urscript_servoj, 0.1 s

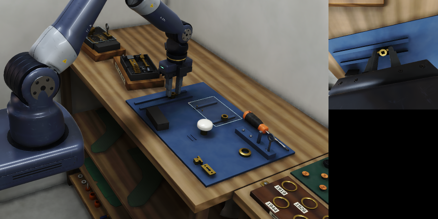R joints -10 49 79 0 52 -86, 554 91 36, 0 0 -100, 99 11 0, 30. Torso joints 526. Base. Camera -147 -972 755, 45 72 -53, 87 -50 7
servoj([-0.1795, 0.8602, 1.3805, 0.0032, 0.9000, -1.5019])
rq_move(186)
set_torso([0.526])
set_base([0.000, 0.000, 0.0000])

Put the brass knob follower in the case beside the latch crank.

servoj([-0.1794, 0.8648, 1.3826, 0.0032, 0.8932, -1.5020])
set_base([0.000, 0.000, -0.0003])
